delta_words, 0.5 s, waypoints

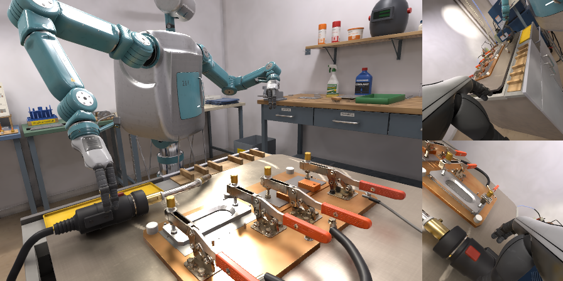R -250 247 535, 0 100 0, 54 0 -84, 88, tips 15 -3 124, 21 99 125, 4 100 125. L 286 165 1279, -3 98 -17, 16 18 97, 96, tips 15 12 123, 21 -106 124, 4 -106 125. Base. Camera 1119, -1 24 97, 100 6 0

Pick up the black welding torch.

R down 52 away 1 ccw 1 close 2t500499500i500498500m500498500 L right 0
